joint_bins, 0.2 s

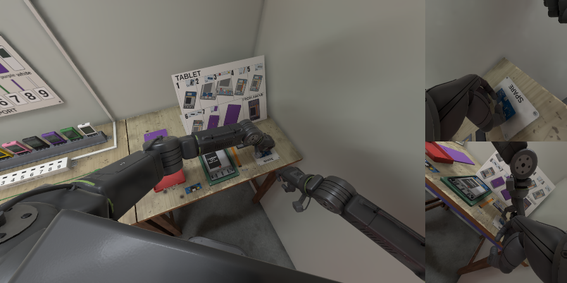R joints 12 60 -45 126 31 -49 26, 398 -177 63, 4 3 -100, 83 56 5, 3, tips 14 28 90, 15 51 92, 5 36 62, -8 34 56, -18 32 50. L joints 52 3 -74 59 52 -42 -3, 551 -117 20, 3 -4 -100, -56 83 -5, 5, tips 15 -27 90, 15 -52 91, 5 -37 63, -9 -34 55, -18 -33 50. Torso joints 781. Base. Head 13 54. Camera 124 14 641, 57 13 -81, 22 -97 0

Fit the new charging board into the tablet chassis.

128 128 128 128 128 128 128 10 128 128 128 128 128 128 128 128 128 128 128 128 128 128 128 126 126 128 123 129 131 125 14 128 128 128 128 128 128 128 128 128 128 128 128 128 128 128 128 128 128 128 128 128
